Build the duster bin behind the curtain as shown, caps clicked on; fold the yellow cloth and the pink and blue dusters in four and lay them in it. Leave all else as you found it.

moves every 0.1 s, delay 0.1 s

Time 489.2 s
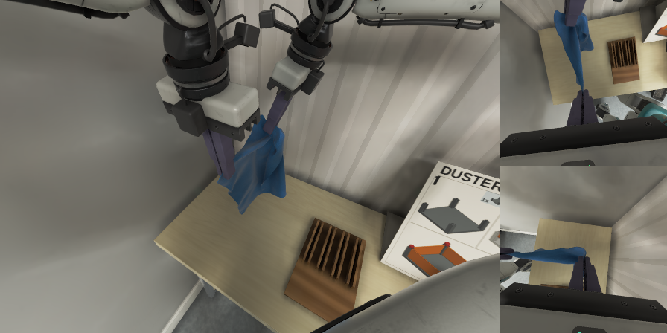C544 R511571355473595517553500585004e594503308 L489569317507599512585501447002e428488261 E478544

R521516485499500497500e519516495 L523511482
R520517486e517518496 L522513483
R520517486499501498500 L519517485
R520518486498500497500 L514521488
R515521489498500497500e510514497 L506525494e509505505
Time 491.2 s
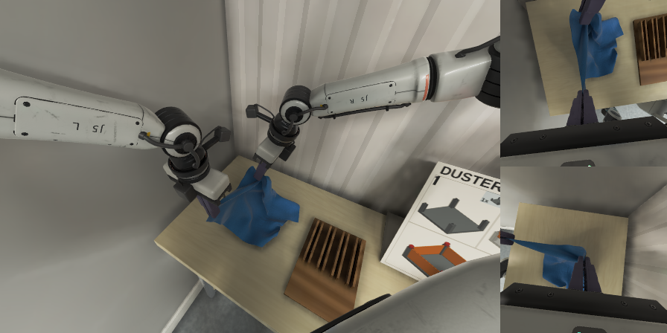C544 R504614358474595517553500585004e586522319 L474612325508599512585500447002e424505271 E478544

R484522511502500502500 L482523510500500500500
R485523510502500502500 L484524510
R487523510502500502500 L485525509e491525505
R489524509502500502500 L487526508e490527504
R489525508 L488527508e489531503
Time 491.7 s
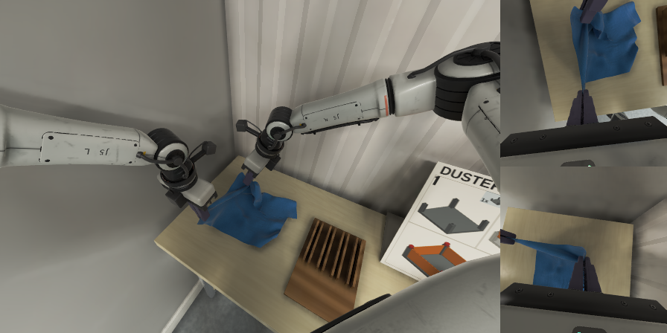C544 R495627364470594519553500585004e577528324 L465626330508599512585500447002e420517274 E478544

R490526507501501501500 L488527508e491529502
R492523506501501501500 L490524506
R495519504501500501500 L493520504
R497514503 L496515502
R498510502 L498511502e499513501
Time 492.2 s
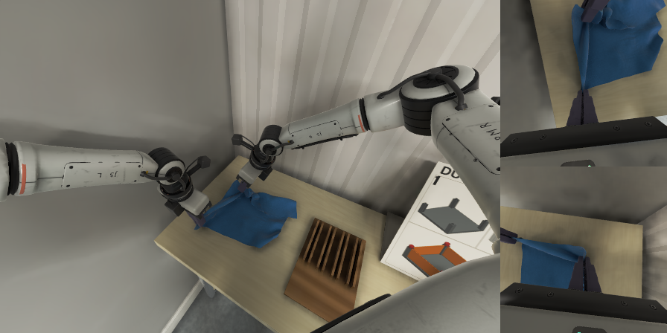C544 R491639366468593520553500585004e570536326 L460639333508599512585500447002e417530275 E478544

R499505502
L499501500
hold
hold
R500500500500500500500
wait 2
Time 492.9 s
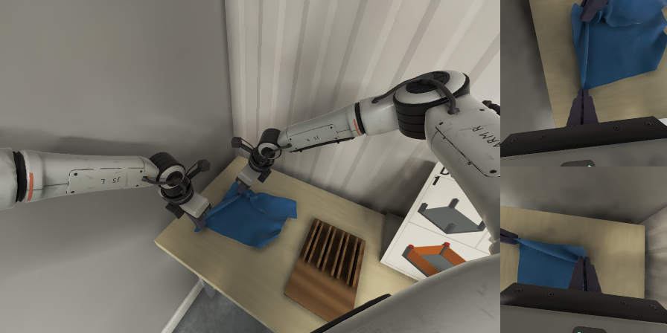C544 R490641367468592520553500585004e569538326 L460641333508599512585500447002e416534275 E478544

hold
R500500500500500500500
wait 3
R500500500500500500532
hold
hold
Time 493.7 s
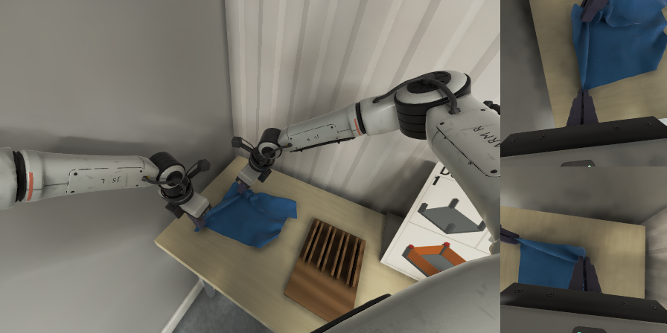C544 R490641367467592520553501585004e569538326 L460641333508599512585500447002e416533275 E478544

R500501501
hold
hold
hold
hold
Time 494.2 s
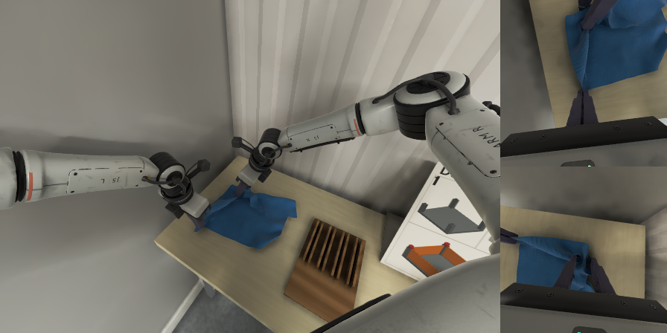C544 R490641367467592520553501585036e569539326 L460641333508599512585500447002e416533275 E478544

hold
hold
R503496500500501499500
R506492500500503498500
R508487500500504498500
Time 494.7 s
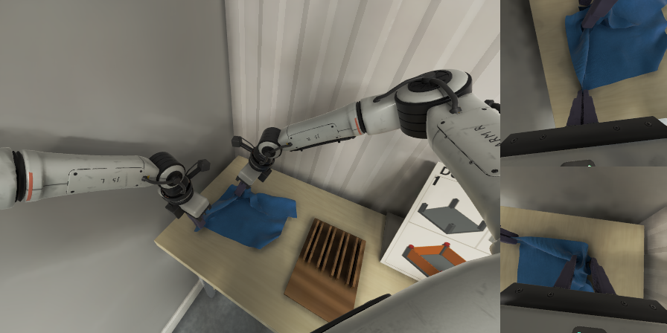C544 R491640367469593520554500584036e569538326 L460641333508599512585500447002e416533275 E478544

R509484500499505498500
R509481501497508498500
R508481503496512498500
R504485505495515498500
R500490507495516498500
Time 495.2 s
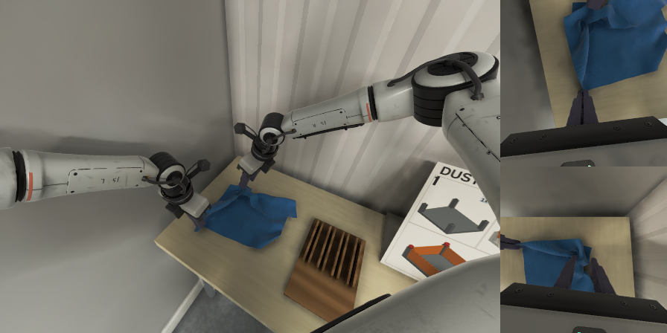C544 R495631368475595521567501574036e572532325 L460641333508599512585500447002e416533275 E478544

R499493507495517498500
R499493507495517498500
R500492507495517499500
R500492507495517499500
R499493507496517499500
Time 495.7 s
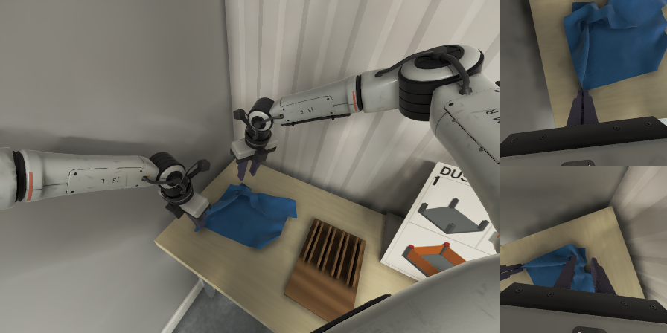C544 R495626372484597518587505549036e566530326 L460641333508599512585500447002e416533275 E478544

R498494506496517499500
R498496504496517500500
R499499503496517501500e489498501
R498501502496517502500
R498501502496517502500
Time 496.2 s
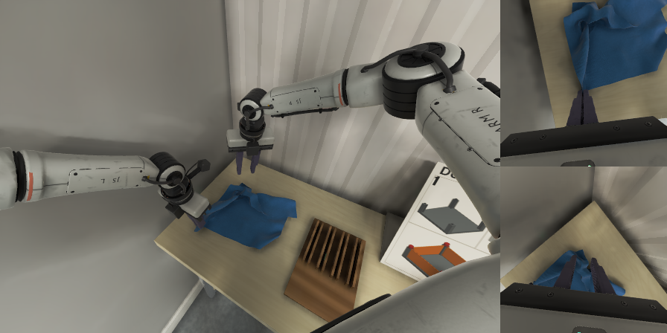C544 R494624374489598514598508518036e560529326 L460641333508599512585500447002e416534275 E478544

R498501502496517502500
R497501502497517502500
R497501501497517502500
R498501501496517502500
R498501501496517502500
